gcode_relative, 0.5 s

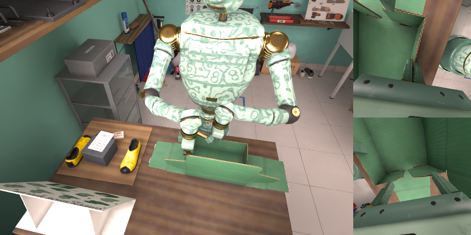R 487 -66 106, -4 0 -100, 100 0 -4, 96. L 378 28 73, -2 -18 -98, -100 -1 2, 3. Base. Camera 1018 1 838, -70 -16 -70, -21 98 -1

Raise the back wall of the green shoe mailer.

T1 G91 G1 X-25.6 Y0.8 Z-10.8 A0.0 B-1.8 C-0.3 S95.7
T2 G91 G1 X0.0 Y0.0 Z0.0 A0.0 B0.2 C0.1 S0.0
